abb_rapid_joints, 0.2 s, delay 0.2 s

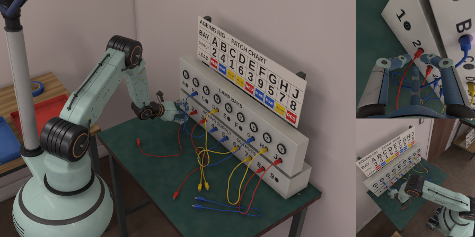R joints -28 59 104 32 -51 50, 610 233 839, 87 3 -49, 27 -86 43, 25, tips 0 -21 147, 17 10 146, -18 10 147. Torso joints 312. Base. Camera -317 -1074 2090, 44 64 -63, 82 -57 0
MoveAbsJ [-28.4,59.1,104.2,31.9,-50.9,50.4], vmax, fine, tool0;
g_MoveTo 24.8;
Set_thumb [0.0,-20.5,146.8];
Set_index [17.3,10.4,146.5];
Set_middle [-17.8,10.0,146.5];
Set_torso [311.6];
Set_base [0.0,0.0,0.0];

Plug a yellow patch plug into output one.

MoveAbsJ [-24.3,52.2,119.1,17.4,-52.5,52.3], vmax, fine, tool0;
g_MoveTo 25.2;
Set_thumb [0.0,-20.9,146.7];
Set_index [16.7,9.7,146.8];
Set_middle [-17.1,9.5,146.5];
